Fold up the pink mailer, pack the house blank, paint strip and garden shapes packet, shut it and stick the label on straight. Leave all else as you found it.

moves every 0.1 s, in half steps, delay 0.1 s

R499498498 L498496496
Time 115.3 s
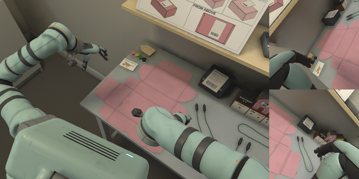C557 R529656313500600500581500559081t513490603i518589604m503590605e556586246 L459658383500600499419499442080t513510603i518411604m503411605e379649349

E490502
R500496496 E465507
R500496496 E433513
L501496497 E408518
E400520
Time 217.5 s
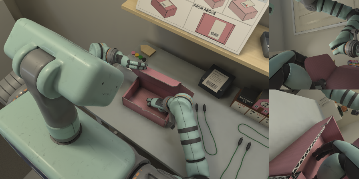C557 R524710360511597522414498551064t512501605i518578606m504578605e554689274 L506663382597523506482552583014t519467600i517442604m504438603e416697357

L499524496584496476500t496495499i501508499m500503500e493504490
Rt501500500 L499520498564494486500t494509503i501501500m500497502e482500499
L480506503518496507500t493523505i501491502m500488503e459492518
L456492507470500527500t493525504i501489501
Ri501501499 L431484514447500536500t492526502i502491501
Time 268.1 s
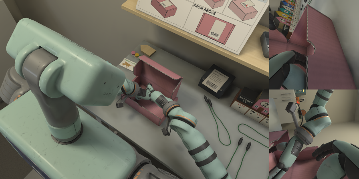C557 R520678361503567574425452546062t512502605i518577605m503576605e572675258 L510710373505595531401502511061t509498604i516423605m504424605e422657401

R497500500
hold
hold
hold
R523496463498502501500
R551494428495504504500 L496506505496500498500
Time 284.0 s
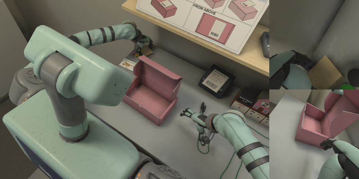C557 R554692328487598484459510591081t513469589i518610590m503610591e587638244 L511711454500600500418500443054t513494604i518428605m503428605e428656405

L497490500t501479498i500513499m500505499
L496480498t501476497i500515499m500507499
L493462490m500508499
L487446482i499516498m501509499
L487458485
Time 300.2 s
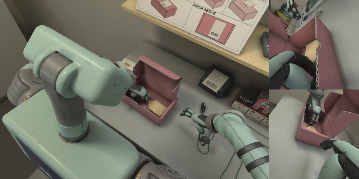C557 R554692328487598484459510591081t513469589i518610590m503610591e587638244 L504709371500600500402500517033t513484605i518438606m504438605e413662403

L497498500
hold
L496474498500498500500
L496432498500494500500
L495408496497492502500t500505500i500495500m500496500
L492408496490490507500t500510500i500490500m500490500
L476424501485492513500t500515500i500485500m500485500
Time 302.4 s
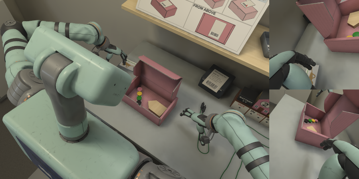C557 R554692328487598484459510591081t513469589i518610590m503610591e587638244 L476692412495599488408491462072t513503605i518419606m504419605e384637401

L522524516512448499500
L525520514512448499500
L525520511512446499500
L525520511512446496500
L521512509510458497500
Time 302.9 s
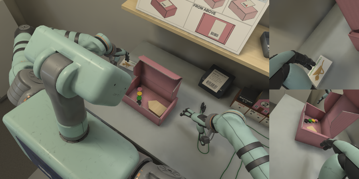C557 R554692328487598484459510591081t513469589i518610590m503610591e587638244 L482699417499600496438496422072t513503605i518419606m504419605e395647404

L511502502506480498500
hold
hold
L499498498
L506504508
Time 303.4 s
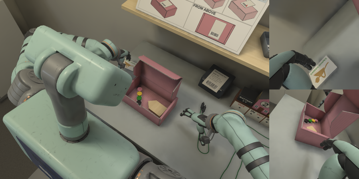C557 R554692328487598484459510591081t513469589i518610590m503610591e587638244 L484700418500600500449500414072t513503605i518419606m504419605e398649405

L516510525
L522514536
L526516538
L520520530
L507526512
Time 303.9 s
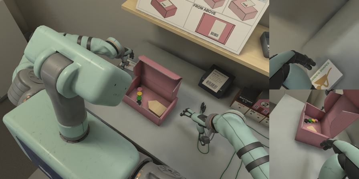C557 R554692328487598484459510591081t513469589i518610590m503610591e587638244 L489704426500600500449500414072t513503605i518419606m504419605e403652405

L500528500
L499522498
L497512500t500496500i500503500m500505500
L499504498
L499500498m500505500
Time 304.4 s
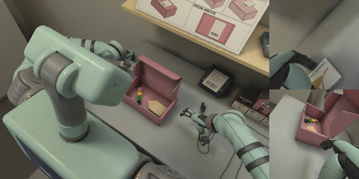C557 R554692328487598484459510591081t513469589i518610590m503610591e587638244 L490711427500600500449500414068t513501605i518420606m504421605e404656404

Lt500497500i500502500m500505500
Lt500497500i500503500m500505500
Lt500497500m500505500
Lt500497500m500505500
Lt500497500i500502500m500505500
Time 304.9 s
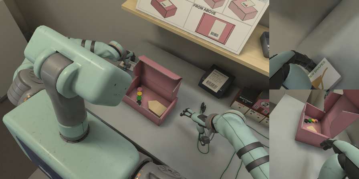C557 R554692328487598484459510591081t513469589i518610590m503610591e587638244 L490711427500600500449500414058t513497605i518424606m504428605e403656404

Lt500497500m500505500
Lt500502500i500502500m500500499
Li500503500m500499500
hold
L499492498
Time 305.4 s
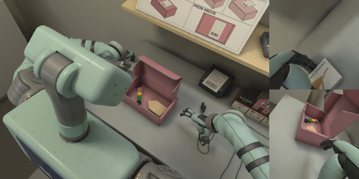C557 R554692328487598484459510591081t513469589i518610590m503610591e587638244 L490711427500600500449500414056t513498605i518427606m504429605e403656404

L499482498t500501500i500503500
L495468494
L487450485t500501500i500503500
L487454485t500501500i500503500
L493476490i500504500
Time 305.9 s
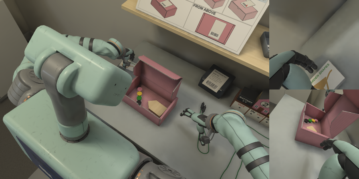C557 R554692328487598484459510591081t513469589i518610590m503610591e587638244 L488703425500600500449500414056t513499605i518431606m504429606e401651405

Lt500501500i500505500
Lt500501500i500506500
Li500506500
Lt500501500i500507500
Lt500501500i500507500
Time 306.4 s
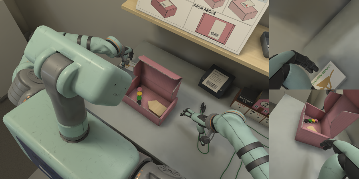C557 R554692328487598484459510591081t513469589i518610590m503610591e587638244 L488702425500600500449500414053t513500605i518439606m504429606e401651405

Lt500501500i500507500
Lt500501500i500508500
Lt500501500i500507500
Li500508500
Lt500501500i500508499
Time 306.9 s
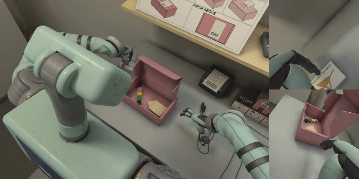C557 R554692328487598484459510591081t513469589i518610590m503610591e587638244 L488702425500600500449500414049t512502605i518450606m504429606e401651405

Lt500501500i500508499
Lt500496500i500504498m500502499
Lt500499500i500502500m500502500
Lt500497500i500501500m500505500
Lt500497499m500505500
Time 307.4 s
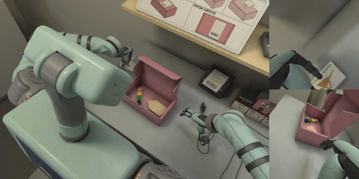C557 R554692328487598484459510591081t513469589i518610590m503610591e587638244 L488702425500600500449500414043t512500605i518457606m504431605e401651405

Lt500497500m500505500
Lt500496500m500505500
Lt500494500m500505500
Lm500505500
Lt500494500m500505500
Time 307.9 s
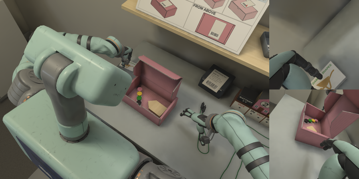C557 R554692328487598484459510591081t513469589i518610590m503610591e587638244 L488702425500600500449500414034t513495605i518458605m504438605e401651405

Lt500493500m500505500
Lt500492500m500505500
Lt500492500m500505500
Lt500493500m500505500
Lt500493500m500505500
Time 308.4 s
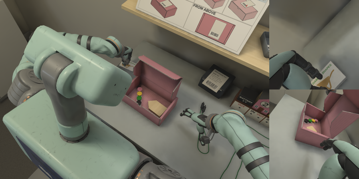C557 R554692328487598484459510591081t513469589i518610590m503610591e587638244 L488702425500600500449500414019t513484605i518458605m504446605e401651405

Lt500493500m500505500
Lt500493500m500505500
Lt500493500m500505500
Lt500494500m500505500
L497498500t500498500i500494501m500496500
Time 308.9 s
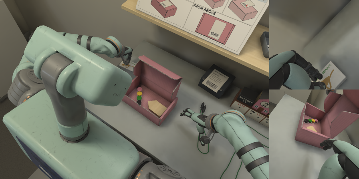C557 R554692328487598484459510591081t513469589i518610590m503610591e587638244 L488702425500600500449500414005t513474605i518458605m504454605e401651405

L498500501t500505500i500486501m500489500
L501502502500498500500t500512500i500481501m500487500
L501504502500496500500t500516500i500478499m500486500
L501506502t500518500i500479499m500481500
L501506502500496500500t500518500i500480499m500480500
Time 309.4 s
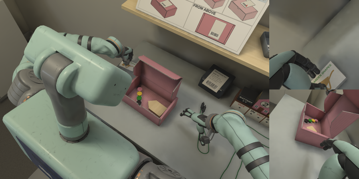C557 R554692328487598484459510591081t513469589i518610590m503610591e587638244 L489703425500600500451500413033t513485605i518437606m504439605e402652405

L500504503i500487499
L500504503500498500500
L501504502500496500500
L501504502m500499500
L501504502500498500500
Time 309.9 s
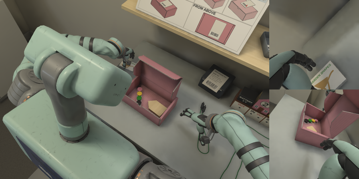C557 R554692328487598484459510591081t513469589i518610590m503610591e587638244 L489705426500600500453500411065t513500605i518421605m504422605e403653405

L500502500500498500500
hold
hold
L499508498500502500500
L499520498500504500500
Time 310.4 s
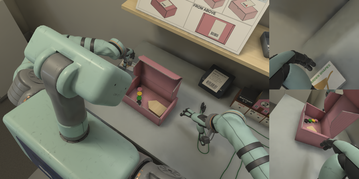C557 R554692328487598484459510591081t513469589i518610590m503610591e587638244 L489706427500600500454500411066t513500605i518421605m504422606e404654405

L499520498500504500500
L499512498
hold
hold
Lt500499500i500504500m500502500
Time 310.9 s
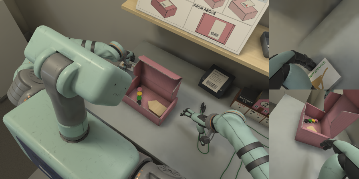C557 R554692328487598484459510591081t513469589i518610590m503610591e587638244 L490710426500600500452499412066t513500605i518421605m504422606e404656404

L497498500t500497500i500506500m500505500
Li500506500
Lt500497500i500506500m500505500
Lt500497500i500506501m500505500
Lt500497500i500506501m500505500
Lt500500499i500501500m500505500
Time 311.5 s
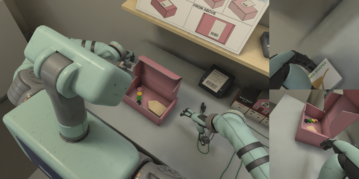C557 R554692328487598484459510591081t513469589i518610590m503610591e587638244 L489711427500600500452499412054t513497605i518430606m504429606e404656404

Lt500502500i500499500m500502500
Lt500496500i500501499m500500499
Lt500490500i500504499m500501499
Lt500490500
Lt500491500i500506500m500504500
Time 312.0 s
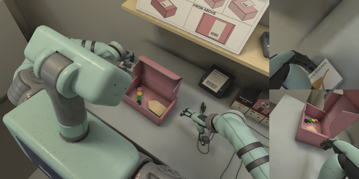C557 R554692328487598484459510591081t513469589i518610590m503610591e587638244 L489711427500600500452499412052t513496604i518431605m504430605e404656404

Lm500505500
hold
Lt500491500
hold
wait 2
L499488498
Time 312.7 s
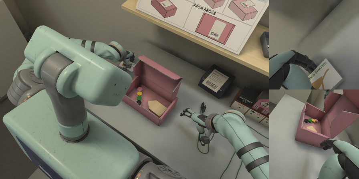C557 R554692328487598484459510591081t513469589i518610590m503610591e587638244 L489711427500600500452499412051t513495604i518432605m504431605e404656404

L498476497
L489458488
L479444481500504500500
L473450477497522500500
L471464474493542500500
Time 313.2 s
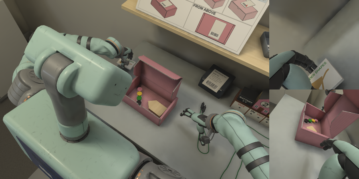C557 R554692328487598484459510591081t513469589i518610590m503610591e587638244 L486700423500600499446499416051t513496604i518432605m504431605e398650405

L470472472491552501500
L470472472488554501500
L472472471488554501500
L472472468490554500500
L474470467490554500500
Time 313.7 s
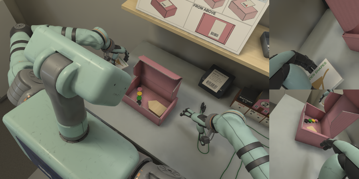C557 R554692328487598484459510591081t513469589i518610590m503610591e587638244 L478693415496600491412492452051t513495604i518432605m504431606e386639402

L476468463488554501500
L478470459488554501500
L480472453490552500500
L486478431493544500500
L497484408493536500500
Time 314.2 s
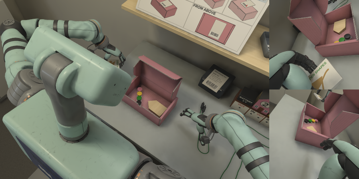C557 R554692328487598484459510591081t513469589i518610590m503610591e588638244 L473686402490599486401490499051t513495604i518432605m504431606e382634400

L507490398493530500500
L517492401494526502500
L543494414
L568496428498500501500
L575498440500486500500
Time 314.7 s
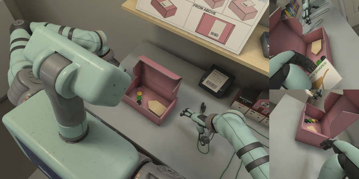C557 R554692328487598484459510591081t513469589i518610590m503610591e587638244 L480685379487598484402489516051t513495604i518432605m504431606e389637404

L569498449503476500500
L559500462507462502500
L554500473508452504500
L552500477508448504500
L552502477510446503500
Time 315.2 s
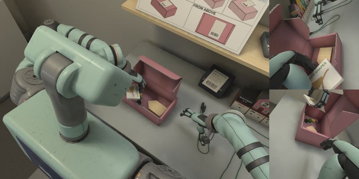C557 R554692327487598484459510591081t513469589i518610590m503610591e587638244 L500686368488598486403485479051t513495604i518432605m504431606e420641409

L556504479512446499500
L560508481514448495500
L566512482517450493500
L569520482517450490500
L551544488515454489500
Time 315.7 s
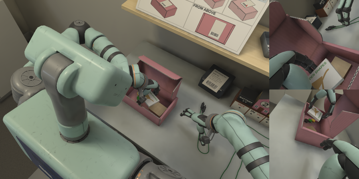C557 R554692327487598484459510591081t513469589i518610590m503610591e588638244 L518690364497600496425495434051t513495604i518432605m504431606e450638403

L528566494510460493500
L510564500503476498500
L500552500
L494534499
L494520499t501493500i500504499m500503499
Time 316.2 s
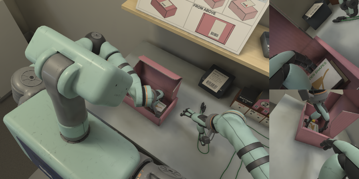C557 R554692328487598484459510591081t513469589i518610590m503610591e588638244 L522705363499600500438500421051t513495604i518432605m504431606e457647398

Lt500498500i500501500m500501500
Lt500501500i500499500m500499500
Lt500501500i500499500m500498500
L498496501t500502500i500498500m500498500
Lt500502500i500497500m500497500
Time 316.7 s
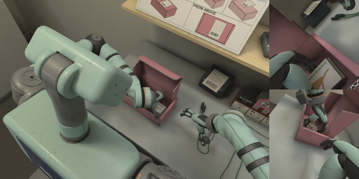C557 R554692327487598484459510591081t513469589i518610590m503610591e587638244 L522706363499600500438500421055t513498604i518430605m504429605e457648398

L497496500t500505500i500493500m500493500
Lt500505500i500491500m500492500
Lt500502500
R500492503502500503500t500503503i500498503m500498503 L497490500
R509472519517498523500t500508507i500492507m500492507 L496452498500508500500
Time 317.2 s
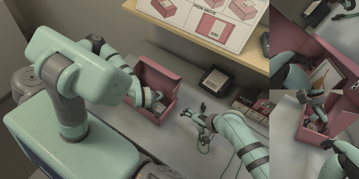C557 R554691328486598484459509591081t513469589i518610590m503610591e587638244 L522705363499600500438500421068t513502604i518420605m504421606e457648398

R520452535532496541500t500511509i500487509m500488509 L492416499500518500500t500497500i500503500m500503500
R526444543540496548500t500510508i500485510m500487509 L472418503494530502500t500495501m500501500
R527442544543496548500i500486508m500488507 L449438508488540507500t500483501i500510501m500505500
R527442547544496550500t500504502i500488506m500488505e485594521 L427458516483550510500t500497500i500501500m500501500
R526444546542496551500t500504502i500487504m500488504e476618538 L417472521480556510500t500487499i500509500m500505499
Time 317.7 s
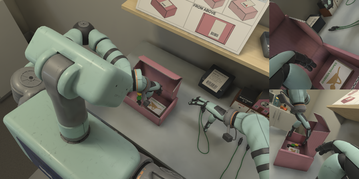C557 R560677340446583515462460583081t513481599i518590603m503592603e585652244 L512688365494600492417491445053t513491605i518427606m504424606e441638407

R526446546542496551500t500506503i500490502m500489502e465628558 L421482523482560506500t500506499i500497499m500500499
R521448549539496546500t500508504i500492501m500490501e459618579 L431490524487562499500m500499500
R507458567532498526500t500508503i500495500m500495500e462588600 L433494524488564497500e383514499
R489466587522500503500t500511503i500495500m500495500e468556615 L433494527488562494500i500498500
R478468598516500491500t500511501m500496500e476528617 L431490541487556485500
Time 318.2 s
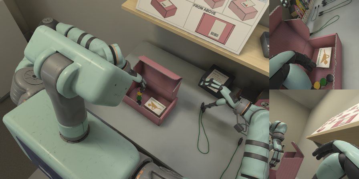C557 R564664358424555535476427564074t513492604i518578605m504580605e576677266 L493685371488598485401488501059t513496604i518424605m504424605e408639409

R477472594513500491500t500507501m500496500 L429486555484550475500
R485480558510500493500t500505500 L425484567484544465500
R493490518t500501500m500499500 L431480575482534459500
R497496500t500509501i500494500m500497500 L461472576474516457500
Rt500501500i500499500m499500500 L493462575464500457500
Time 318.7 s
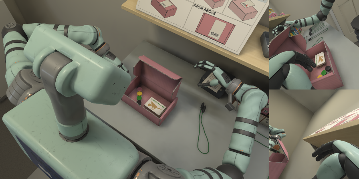C557 R560661371426556538472424559061t513501605i518575605m504575605e574678279 L477679388514594469409525534060t513497604i518424605m504424605e380640398

Rt500505500i500497500m500498500 L512460578455490459500e502582486
Rt500499499i500503500m500501500 L519460577453484460500e524612485
L521460576452484461500e543620481
L525462568454484461500e568622478
L551468542475490469500e588602485
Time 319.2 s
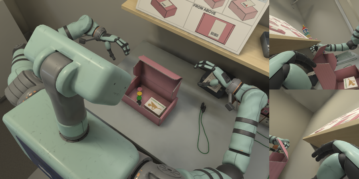C557 R560661371426556538473424559059t513503604i518575605m503575605e574678279 L483667408551562440425566505060t513497604i518424605m504424605e387666394

L579472517496494481500e605572495
L596472502508498487500e610542504
L594474496512498489500
L558484495509498491500
L519494499
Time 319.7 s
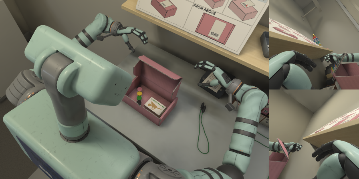C557 R561661371426556538473424559060t513503604i518575605m503575605e574678279 L504660411560557443435576506060t513497604i518424605m504424605e410676395

hold
hold
hold
L500498497
R500498497
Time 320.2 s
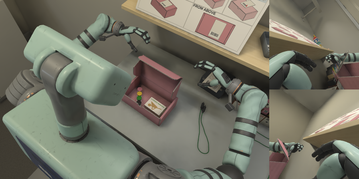C557 R560661371426556538473424559060t513503604i518575605m503575605e574678279 L505661411560556444435576506060t513497604i518424605m504424605e411676395

hold
hold
hold
B496502498
B485507494
B472514489
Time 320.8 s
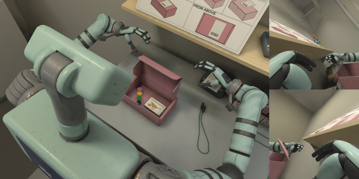C557 R561661370426556538473424559060t513503604i518575605m503575605e571678277 L505661410560556443435576506060t513497604i518424605m504424605e409677394

B466517486
B468516487
B479510492
R511506507
hold
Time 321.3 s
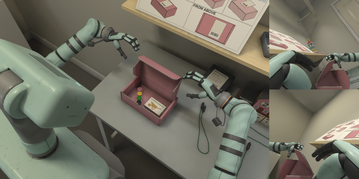C557 R546659357429556542474424560060t513503604i518575605m503575605e558678266 L492659399558556441436576509060t513497604i518424605m504424605e401676389

L514504504500500503500
hold
L487490490
hold
hold
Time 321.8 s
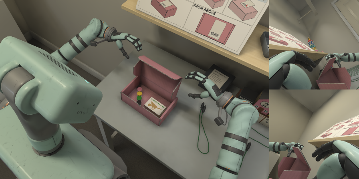C557 R549661358428556541475424560060t513503604i518575605m503575605e558678266 L495660400558557441435576509060t513497604i518424605m504424605e400676389

hold
hold
hold
R471506518498502501500 L525508477500502500500
R446518535500502500500 L547520457
